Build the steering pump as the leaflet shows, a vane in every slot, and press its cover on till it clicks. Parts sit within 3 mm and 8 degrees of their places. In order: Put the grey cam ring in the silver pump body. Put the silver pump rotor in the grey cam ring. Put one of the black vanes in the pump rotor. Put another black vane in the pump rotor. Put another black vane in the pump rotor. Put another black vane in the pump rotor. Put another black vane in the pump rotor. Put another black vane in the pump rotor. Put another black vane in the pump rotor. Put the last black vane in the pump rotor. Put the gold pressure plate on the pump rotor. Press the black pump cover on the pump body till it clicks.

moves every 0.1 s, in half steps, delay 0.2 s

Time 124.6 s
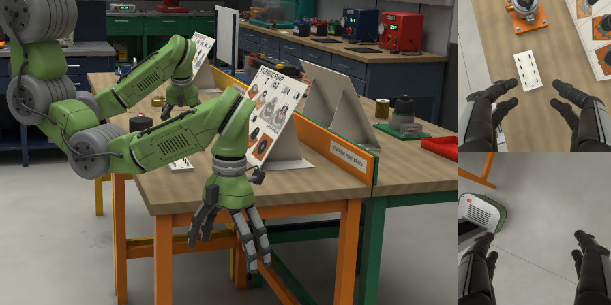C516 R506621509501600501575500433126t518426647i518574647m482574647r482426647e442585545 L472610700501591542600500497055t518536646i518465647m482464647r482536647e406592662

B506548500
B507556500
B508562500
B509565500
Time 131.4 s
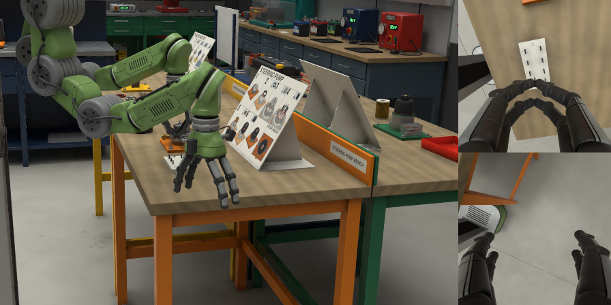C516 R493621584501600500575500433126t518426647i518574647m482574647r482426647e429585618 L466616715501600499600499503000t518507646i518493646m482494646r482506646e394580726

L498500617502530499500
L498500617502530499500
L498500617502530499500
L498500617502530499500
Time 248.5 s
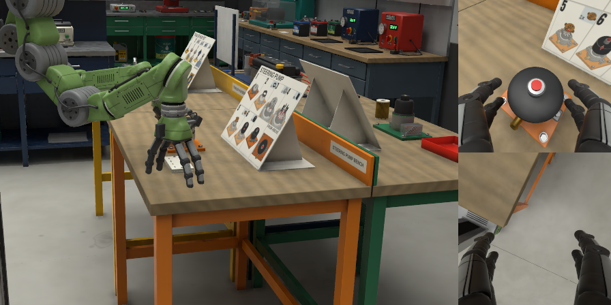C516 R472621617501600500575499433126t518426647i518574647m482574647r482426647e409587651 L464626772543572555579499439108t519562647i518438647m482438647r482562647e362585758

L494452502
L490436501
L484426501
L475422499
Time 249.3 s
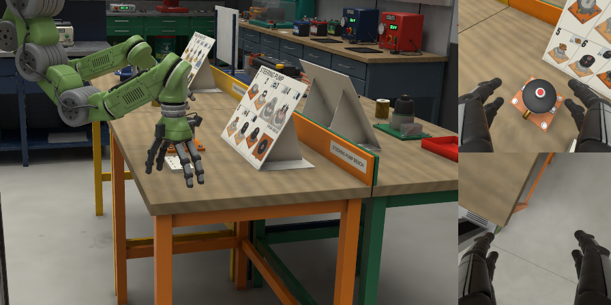C516 R472621617501600500575500433126t518426647i518574647m482574647r482426647e409587651 L459604772544572555579499438108t519562647i518438647m482438647r482562647e360580759

hold
L498500501
hold
hold
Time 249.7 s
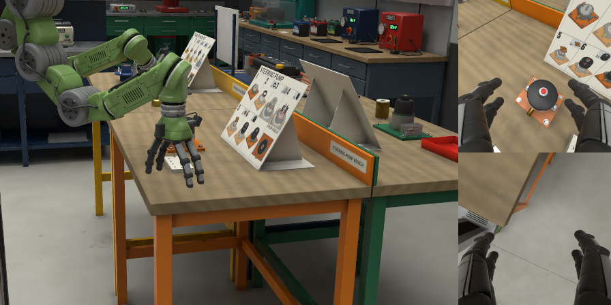C516 R472621617501600500575500433126t518426647i518574647m482574647r482426647e409587651 L457601772543572555579499439108t519562647i518438647m482438647r482562647e359579759

hold
hold
hold
hold
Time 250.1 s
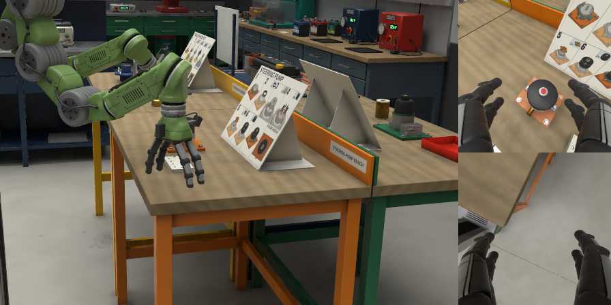C516 R472621617501600500575499433126t518426647i518574647m482574647r482426647e409587651 L456601772543572555579499439108t519562647i518438647m482438647r482562647e359579759

hold
hold
hold
hold
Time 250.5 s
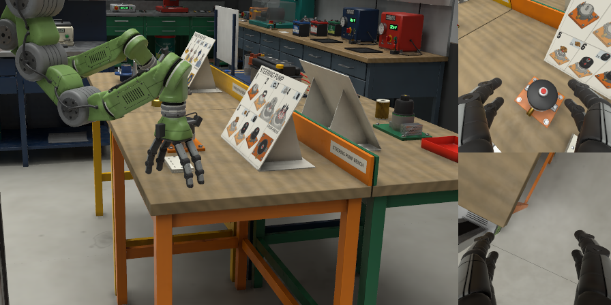C516 R472621617501600500575499433126t518426647i518574647m482574647r482426647e409587651 L456601772543572555579499439108t519562647i518438647m482438647r482562647e359579759

done
